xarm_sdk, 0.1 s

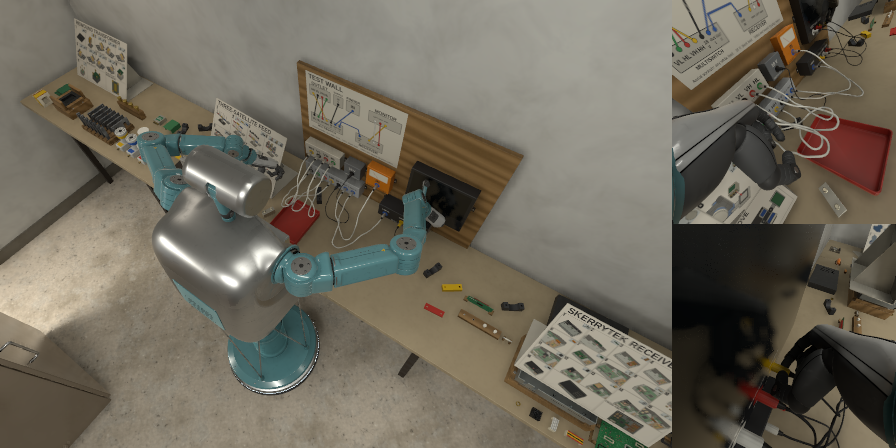R 631 -408 162, 44 24 -86, 2 -97 -26, 0, tips 17 36 105, 19 56 108, 7 45 63. L 406 206 183, -14 -22 -96, -86 51 1, 10, tips 17 -29 107, 18 -65 108, 6 -43 74. Base. Camera -264 -565 1418, 44 30 -84, 57 -82 1
right.set_servo_cartesian([631.1, -408.2, 162.1, -163.5, -25.6, -6.4])
right.set_gripper_position(0)
right.move_thumb(17.2, 35.9, 105.5)
right.move_index(18.6, 56.3, 108.1)
right.move_middle(6.8, 44.8, 62.7)
left.set_servo_cartesian([405.9, 206.4, 183.4, 179.6, -15.3, -120.9])
left.set_gripper_position(90)
left.move_thumb(17.5, -29.1, 106.5)
left.move_index(17.5, -65.2, 108.1)
left.move_middle(6.5, -43.2, 74.2)
base.move(0.0, 0.0, 0.0)

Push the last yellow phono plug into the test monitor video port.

right.set_servo_cartesian([637.8, -403.5, 163.2, -163.3, -26.0, -6.0])
right.set_gripper_position(5)
right.move_thumb(21.5, 52.8, 95.7)
right.move_index(22.6, 37.6, 93.8)
right.move_middle(6.8, 44.8, 62.8)
left.set_servo_cartesian([407.0, 206.9, 182.9, 179.6, -15.3, -120.9])
left.set_gripper_position(89)
left.move_thumb(17.5, -28.5, 106.8)
left.move_index(17.2, -65.9, 108.0)
left.move_middle(6.5, -43.4, 73.7)
base.move(0.1, -0.1, 0.0)
